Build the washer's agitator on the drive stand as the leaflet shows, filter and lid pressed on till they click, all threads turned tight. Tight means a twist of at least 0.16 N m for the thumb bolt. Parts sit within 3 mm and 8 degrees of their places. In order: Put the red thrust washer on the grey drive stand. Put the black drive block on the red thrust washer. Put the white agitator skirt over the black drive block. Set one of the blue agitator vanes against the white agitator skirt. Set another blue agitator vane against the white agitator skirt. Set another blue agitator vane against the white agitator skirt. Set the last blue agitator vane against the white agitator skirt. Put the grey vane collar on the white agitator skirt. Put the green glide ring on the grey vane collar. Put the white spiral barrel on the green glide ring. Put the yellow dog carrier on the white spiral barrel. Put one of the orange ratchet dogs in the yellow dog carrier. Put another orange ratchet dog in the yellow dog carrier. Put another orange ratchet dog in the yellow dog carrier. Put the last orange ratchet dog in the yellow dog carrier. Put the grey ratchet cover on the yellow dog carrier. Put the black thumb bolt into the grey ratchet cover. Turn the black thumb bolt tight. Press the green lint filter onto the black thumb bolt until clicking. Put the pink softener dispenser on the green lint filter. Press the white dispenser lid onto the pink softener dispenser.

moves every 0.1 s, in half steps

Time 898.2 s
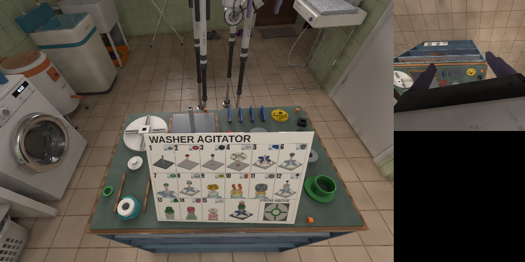C551 R566572461500600501598500518110e625546522

hold
R500494500
R500480500e500482500
R500462500e500464500
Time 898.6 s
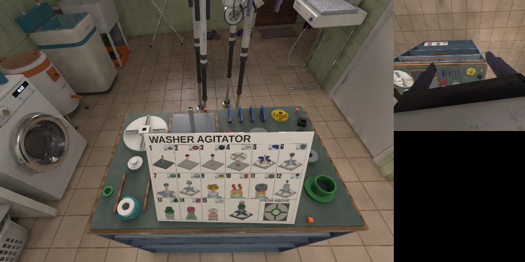C551 R566570461500600501598500518110e625545521

R500450500e500452500
R500450500e500452500
R500456500e500454500
R500470500e502462501
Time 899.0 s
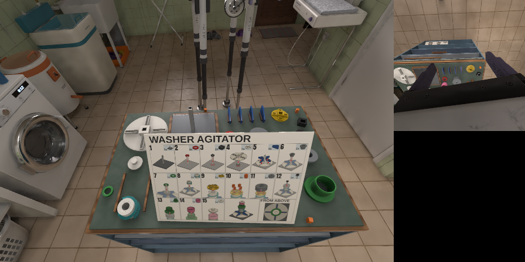C551 R566560461500600501598500518110e625535521

hold
hold
hold
hold
hold
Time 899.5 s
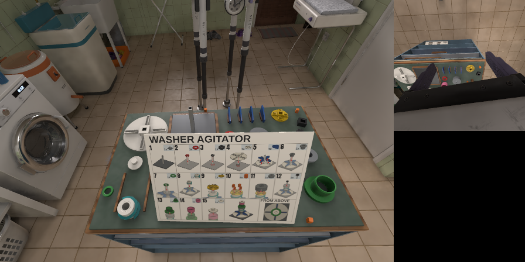C551 R566559461500600501598500518110e625532522

R489510498502490501460
R478526495507476502460
R462548489511458503460e495508462
R448566480516442506500e500532434
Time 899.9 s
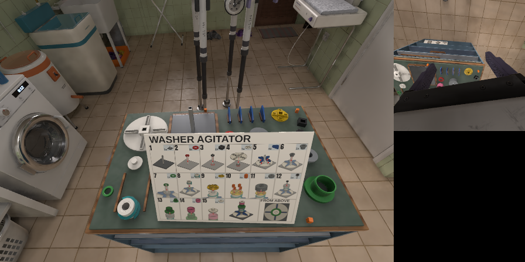C551 R562564460499600505594500533103e624532519

R440578465517430510460e501546421
R441578453517426512469e498546426
R443576442516424517500e499558430
R447574433513424519500e498552443
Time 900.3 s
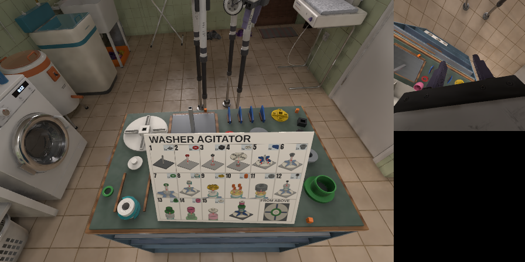C551 R550580452486598513566499575058e624541503

R450574422511424520500
R454570414507426521500
R457568410505426521500
R462568404501426520500
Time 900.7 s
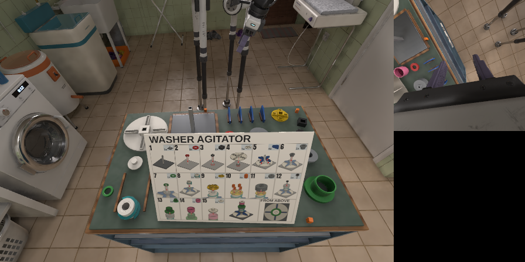C551 R540595435467594508520499598058e623548495

R468566401497428521500
R471566398495430522500
R475564397493430520500
R476566395490430519500
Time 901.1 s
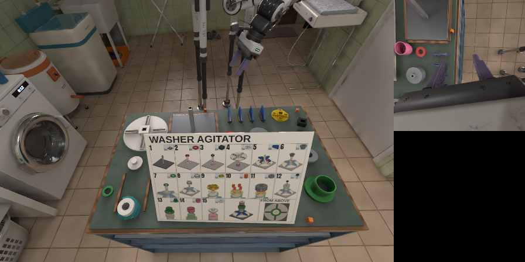C551 R534607418456589490477499597058e621553489

R481566396488430519500
R485566395486430518500
R489566398483430514500e465498459
R493568403482432513500e470534452
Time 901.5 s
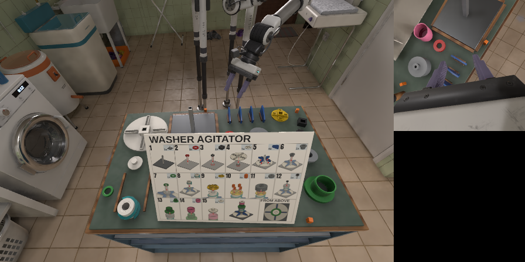C551 R530621397457582463434500575058e615553482

R495570411482434513500e473560449
R498568416480436511500e471576447
R500554434481448507500e475572459
R502536456486464503500
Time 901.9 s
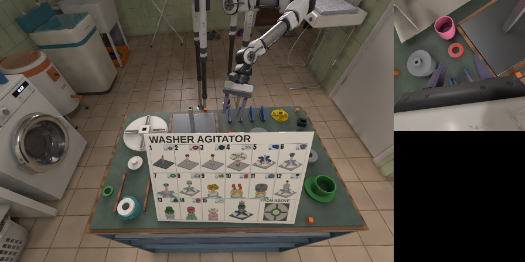C551 R529636380474574438408500539058e609567472

R504516476492480502500
hold
hold
hold
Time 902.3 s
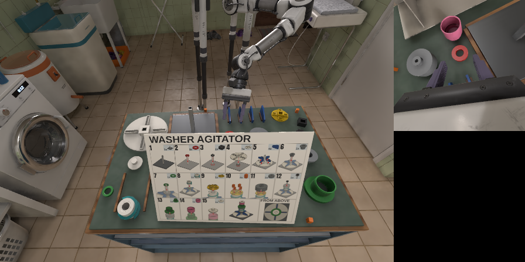C551 R529639376481571432404500527058e608571470

R499506494
R497514486
R494524477500500498500
R492532469
